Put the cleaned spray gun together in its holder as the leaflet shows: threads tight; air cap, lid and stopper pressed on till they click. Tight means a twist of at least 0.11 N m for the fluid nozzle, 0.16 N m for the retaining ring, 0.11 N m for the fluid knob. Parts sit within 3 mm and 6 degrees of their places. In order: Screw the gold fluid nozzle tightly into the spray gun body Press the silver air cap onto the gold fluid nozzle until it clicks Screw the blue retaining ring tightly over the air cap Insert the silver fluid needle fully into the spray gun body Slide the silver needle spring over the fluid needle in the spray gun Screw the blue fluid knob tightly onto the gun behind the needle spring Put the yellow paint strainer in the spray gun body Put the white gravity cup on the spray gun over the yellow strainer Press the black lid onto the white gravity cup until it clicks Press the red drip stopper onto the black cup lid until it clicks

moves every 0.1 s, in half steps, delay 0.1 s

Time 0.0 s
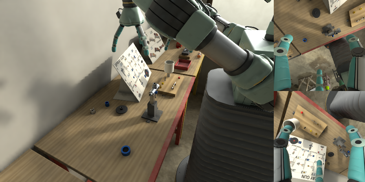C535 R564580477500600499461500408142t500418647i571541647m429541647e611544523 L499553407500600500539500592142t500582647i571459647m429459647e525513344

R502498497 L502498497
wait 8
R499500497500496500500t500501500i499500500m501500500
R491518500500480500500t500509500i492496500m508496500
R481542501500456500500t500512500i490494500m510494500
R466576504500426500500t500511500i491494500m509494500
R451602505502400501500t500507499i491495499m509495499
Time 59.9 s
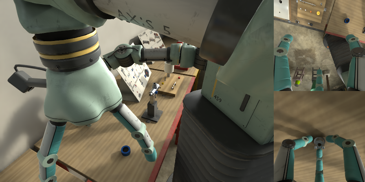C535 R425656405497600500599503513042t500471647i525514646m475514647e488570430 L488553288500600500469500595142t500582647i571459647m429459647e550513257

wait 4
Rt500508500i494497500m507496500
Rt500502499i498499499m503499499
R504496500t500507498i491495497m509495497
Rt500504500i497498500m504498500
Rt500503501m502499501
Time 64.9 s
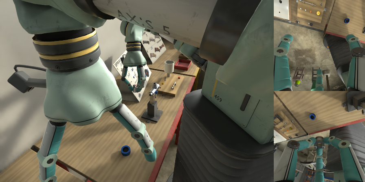C535 R500589385502592462599504513021t500481646i517510646m485509645e520541474 L488553288500600500469500595142t500582647i571459647m429459647e549513257

hold
hold
R502498497
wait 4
B499501497
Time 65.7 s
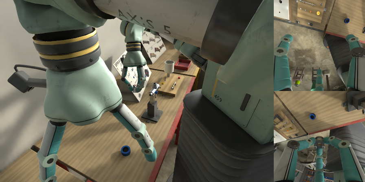C535 R499589384502592462599504513021t500481646i517510646m485509645e520541473 L488553288500600500469500595142t500582647i571459647m429459647e549513257

B496503486
B492505471
Rt500510495i489492494m511494494 B487508455
R507494499499500502500 B484511443
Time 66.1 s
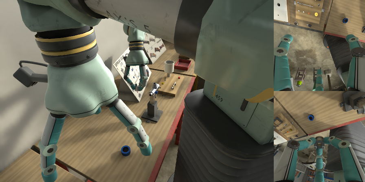C535 R503589389500592462600503508021t500481646i517510646m485509645e526541476 L487554293501600500474500597142t500582647i571459647m429459647e547513259

B481514432
B479515425
Rt500511495i487491493m512492494 B477516421
Rt500512494m513492493 B478516422
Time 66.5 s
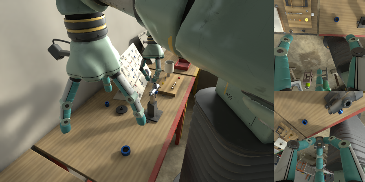C535 R520589404492592462599504489021t500481646i517509646m485509645e556541485 L487553313500600500493500600142t500582647i571459647m429459647e539513267

R501498498 B479515425
Rm512492493 B482514433
B484511443
Ri486491492m513491493 B488509456
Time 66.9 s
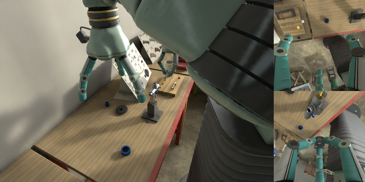C535 R541589416485592465595504469021t500482645i517509646m486509645e593541488 L489553334500600500513500599142t500582647i571459647m429459647e532513279

B492505471
B496503487
hold
hold
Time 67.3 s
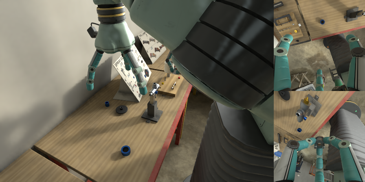C535 R548589419482592466593504463021t500481645i517509646m486509645e609541487 L491553341500600500520500598142t500582647i571459647m429459647e529513284

Rt501512494
hold
hold
R502470501489506503500
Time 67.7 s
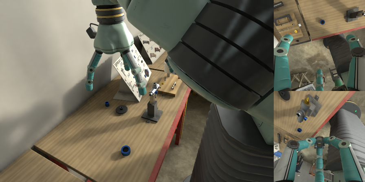C535 R548589419482592466593504463021t500481645i517509646m486509645e609541487 L491553341500600500520500598142t500582647i571459647m429459647e529513284

R496448511475514504500
R475444552455524507500
R455464596441532508500 L501500498
R441504630430536506500
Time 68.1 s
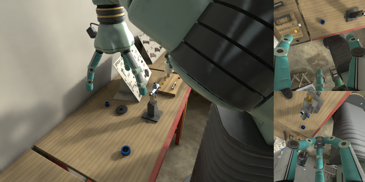C535 R546583422478587456590500456021t500481645i517509646m485509645e613544488 L491553340500600500520500598142t500582647i571459647m429459647e529513284

R438544639424536505500
R448594617421534501500
R463632587420532499500
R478662556420530496500
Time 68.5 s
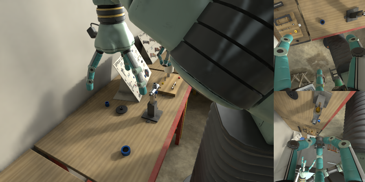C535 R537589440468564430581481445021t500481645i517509646m486509645e624558491 L491553341500600500520500598142t500582647i571459647m429459647e529513284

R487672536421528494500
R492658526430524495500e461546501
R495630518445518496500e448538498
R496584511464512498500e451528498
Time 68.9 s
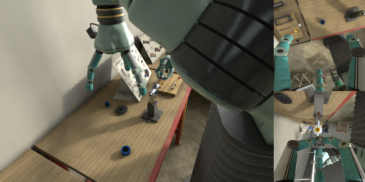C535 R534613446460534415573456448021t500481645i517509646m486509645e625567492 L491553340500600500520500598142t500582647i571459647m429459647e529513284

Re469516498
hold
R502502497497502501500
hold
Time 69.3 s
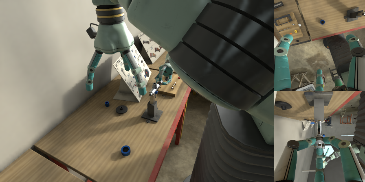C535 R533621447456524413571450451021t500481645i517509646m486509645e620570491 L491553341500600500520500598142t500582647i571459647m429459647e529513284

hold
hold
R498496492491502504500
R497496485481502510500
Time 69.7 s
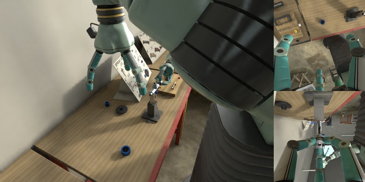C535 R533621447456523413571450450021t500481645i517509646m486509645e620570491 L491553341500600500520500598142t500582647i571459647m429459647e529513284

R495496481474504513500
R495498481473504515500
R494498483477504512500
R495498484481504510500
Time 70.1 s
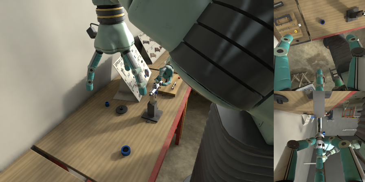C535 R532620445454510412573449455021t500481645i517509646m486509645e618572491 L491553341500600500520500598142t500582647i571459647m429459647e529513284

R493496480487502507500
R492496477
R491496474t501512495i485491492
R491496474
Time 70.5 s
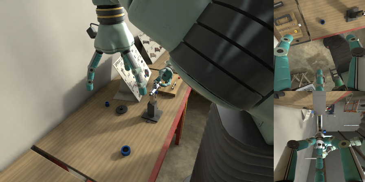C535 R531620442453503412575448458021t500481645i517509646m486509645e615575491 L491553341500600500520500598142t500582647i571459647m429459647e529513284

R492496477
R492496482
hold
Rt501512494i486492492m511492493
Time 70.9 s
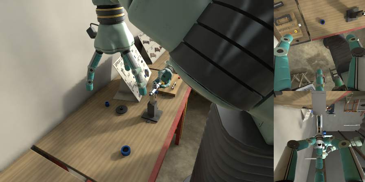C535 R529620439453502412575448458021t500481646i517509646m485509645e614575490 L491553340500600500520500598142t500582647i571459647m429459647e529513284

Rt501511495m511492494
hold
Rt501512495
hold
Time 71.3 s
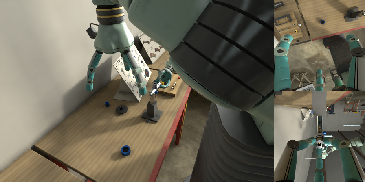C535 R529620439453502412575448458021t500481646i516510645m485508645e613575490 L491553341500600500520500598142t500582647i571459647m429459647e529513284

R502496497
R499496493
R496496486
R495496484t501511495i487491493m511494494
R494498483t501511495i488491493
